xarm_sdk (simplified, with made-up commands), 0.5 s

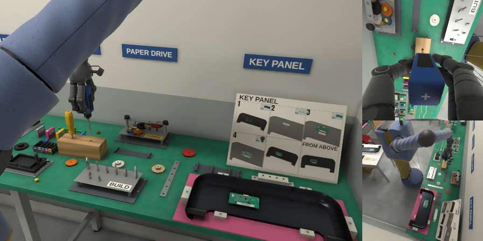R 673 -8 233, 1 0 -100, -99 -16 -1, 36, tips 0 -28 176, 15 30 178, -15 30 178. Base. Camera -143 -681 680, 84 29 -45, 33 -94 2
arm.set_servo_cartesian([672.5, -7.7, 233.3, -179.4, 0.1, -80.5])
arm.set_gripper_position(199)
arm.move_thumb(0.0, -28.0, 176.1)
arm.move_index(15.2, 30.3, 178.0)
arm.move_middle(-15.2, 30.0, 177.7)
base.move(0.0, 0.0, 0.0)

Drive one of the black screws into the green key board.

arm.set_servo_cartesian([629.1, -95.9, 264.6, -156.0, -0.8, -75.4])
arm.set_gripper_position(116)
arm.move_thumb(0.0, -0.3, 165.3)
arm.move_index(15.2, 8.1, 170.5)
arm.move_middle(-15.2, 8.6, 170.7)
